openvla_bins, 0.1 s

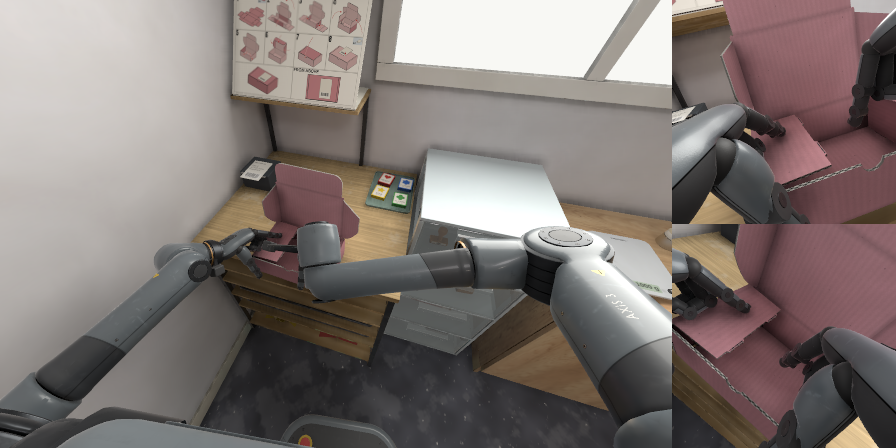R -76 106 640, -21 73 65, 12 -64 76, 68, tips 17 -13 122, 28 99 126, 6 44 75, -13 40 67. L -192 84 696, 51 50 70, -29 87 -40, 73, tips 17 13 122, 29 -108 123, 6 -44 72, -13 -40 67. Base. Camera 1376, 0 -68 -73

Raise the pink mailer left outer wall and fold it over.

116 124 123 129 121 140 187 128 128 128 128 128 128 128 128 128 128 128 128 128 128 128 128 128 128 190 128 128 128 128 129 129 128 128 129 128 128 128 128 128 128
